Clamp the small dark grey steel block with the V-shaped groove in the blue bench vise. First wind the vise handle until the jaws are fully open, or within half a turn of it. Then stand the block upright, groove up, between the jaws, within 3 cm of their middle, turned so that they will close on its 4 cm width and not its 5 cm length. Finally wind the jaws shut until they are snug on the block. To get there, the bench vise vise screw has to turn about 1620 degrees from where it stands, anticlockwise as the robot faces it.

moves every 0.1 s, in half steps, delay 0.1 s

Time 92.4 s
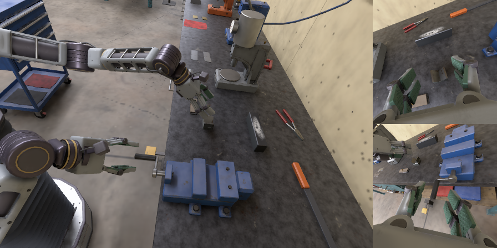C547 R472622327565562543498559419055e391634225 L534622391571571497496500400082e405613432

R512522513502494511500 L526546495
R520534521500488516500 L528564494
R525540526500486518500 L523564497500498500500
R527538526501490513500 L515554497
R523534526501496506500 L506538499
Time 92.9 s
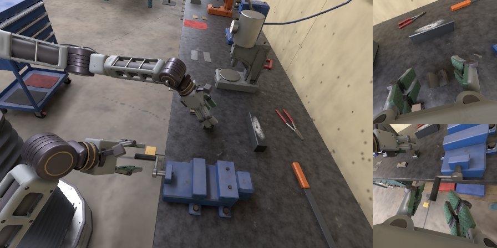C547 R478630333554569548497559419055e394633231 L541637390570571498496500400082e407616426

R518526518 L500516498
R513518513 L498502500
R507508506
hold
hold
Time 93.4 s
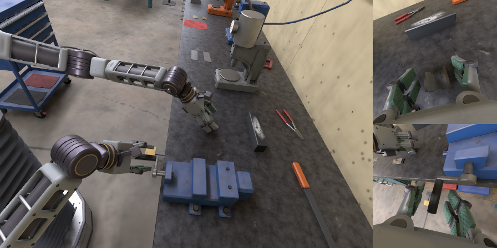C547 R482636337552570549497559419055e396634234 L542641390571571498496500400082e407617426

hold
R498498498500500500460 L497496497500500500460
R498498498500500500460 L497496497500500500460
R498496498500500500460 L498496498500500500460
R498496500500500500469 L498496498500500500460
L498496498500500500460
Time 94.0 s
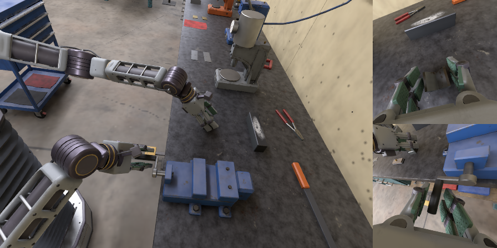C547 R482636337552570549497559419025e396634234 L541641390570571498496500400054e407617426

R497498497 L497496497500500500490
L496496499500500500490
L496496499500500500490
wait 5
R497516495
R496536489
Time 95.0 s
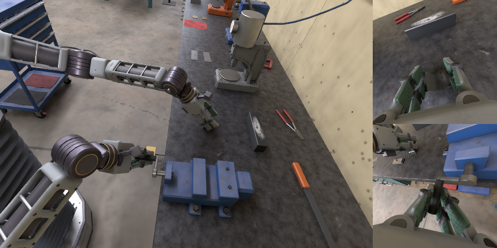C547 R482636337552570549497559419017e395634234 L541641390571571498496500400049e407617426

R497554469 L498496498
R495558446
R496542417502502500500
R496512405 L497496497
R496476405
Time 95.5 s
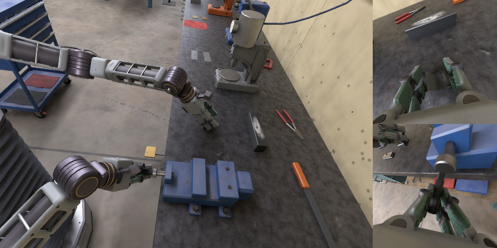C547 R482649325551570549497558419017e387637223 L541641390571571498497500400049e407617426

R497444420500502498507
R499418447500502498505
R501404478
R500402516 L498496498
R503410552
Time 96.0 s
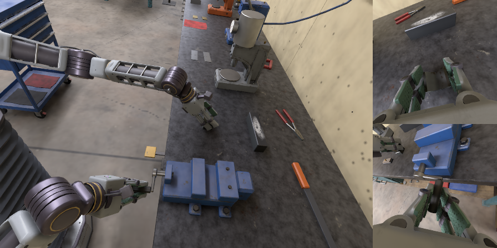C547 R481633311551571548496558419017e389630217 L541641390571571498497500400049e407617426

R502440584 L498496500
R502476605 L497496505
R502518605
R501550588 L499496506
R499572551 L498496498
